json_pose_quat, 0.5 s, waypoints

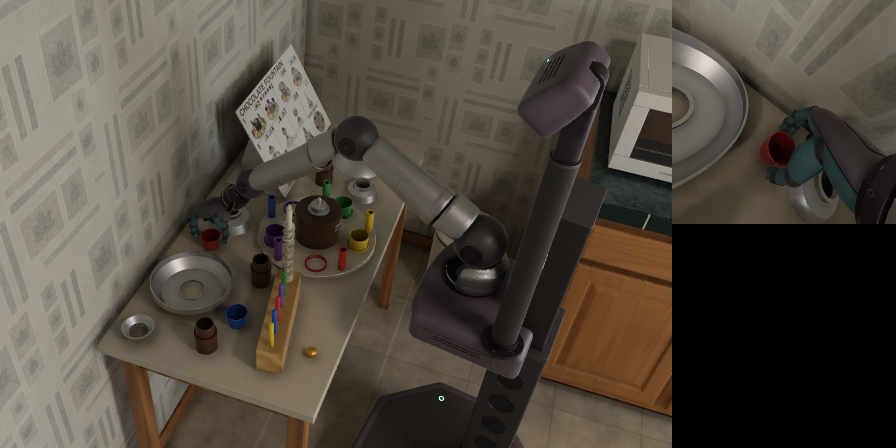R 759 30 34, 1 0 -100, 99 17 1, 64, tips 15 8 124, 24 86 125, 6 86 125, -10 40 66, -21 39 60. Base. Camera -116 1192 1398, 30 -68 -67, -89 -46 7
{"arm": {"position": [0.759, 0.030, 0.034], "rotation": [0.003, 0.643, 0.766, 0.001], "gripper": 0.064, "thumb": [0.015, 0.008, 0.124], "index": [0.024, 0.086, 0.125], "middle": [0.006, 0.086, 0.125], "ring": [-0.010, 0.040, 0.066], "little": [-0.021, 0.039, 0.060]}, "base": [0.000, 0.000, 0.000]}

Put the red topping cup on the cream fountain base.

{"arm": {"position": [0.759, 0.031, 0.031], "rotation": [0.003, 0.643, 0.766, 0.002], "gripper": 0.054, "thumb": [0.015, 0.013, 0.124], "index": [0.024, 0.081, 0.125], "middle": [0.006, 0.081, 0.125]}}
